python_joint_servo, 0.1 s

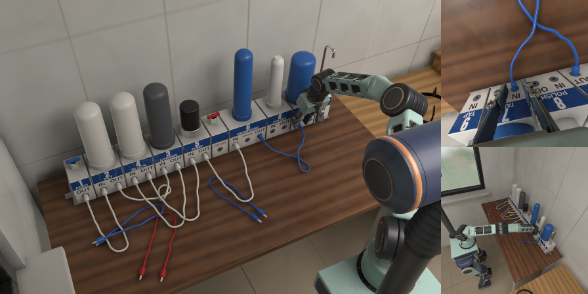R joints 36 65 39 69 -45 42 7, 718 -167 74, 31 0 -95, -2 100 -1, 37. Torso joints 407. Base. Camera -316 605 1298, 62 -26 -74, -39 -92 -1
arm.servo_j([0.636, 1.126, 0.689, 1.209, -0.779, 0.732, 0.129])
arm.gripper.move(0.037)
torso.move(0.407)
base.move(0.000, 0.000, 0.000)

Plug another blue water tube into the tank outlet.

arm.servo_j([0.697, 1.022, 0.744, 1.360, -0.762, 0.723, 0.057])
